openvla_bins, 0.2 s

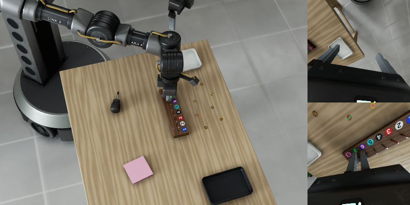R 57 -25 1762, -1 52 86, -6 85 -52, 11. L 98 -325 1818, -1 52 85, 49 -74 46, 110. Camera 1524, 1 -52 -85

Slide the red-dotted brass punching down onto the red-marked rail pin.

129 124 123 128 128 128 24 128 128 128 128 128 128 255
